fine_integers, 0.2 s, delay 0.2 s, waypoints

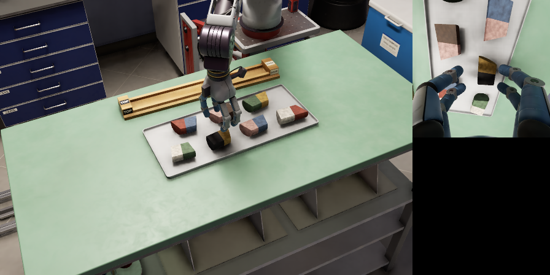R 815 -422 92, -1 1 -100, 98 22 0, 61, tips 18 -39 147, 18 38 147, -18 38 147, -18 -38 147. Camera 1713 -820 945, -68 26 -69, 40 91 -4
81500,-42219,9238,-19602,-24393,-68,6078,1842,-3876,14685,1842,3802,14679,-1842,3802,14679,-1842,-3798,14680

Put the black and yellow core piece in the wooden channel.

83183,-43662,6461,-20832,-23482,-85,6566,1842,-4076,14685,1842,4041,14679,-1842,4041,14679,-1842,-4039,14680
